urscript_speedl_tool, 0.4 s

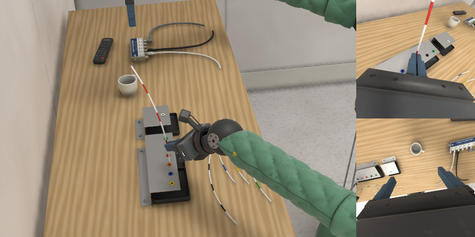R -179 802 1621, 0 100 0, -10 0 100, 110. L -67 984 1206, -66 53 53, 63 -1 78, 1. Camera 1101, -3 60 80, 100 5 0

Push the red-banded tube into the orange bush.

speedl(in_tool([0.000, 0.000, 0.000, 0.00, 0.00, 0.00]), a=5) # right
rq_move(0) # right
speedl(in_tool([-0.014, 0.000, 0.006, 0.00, 0.00, 0.00]), a=5) # left
rq_move(255) # left
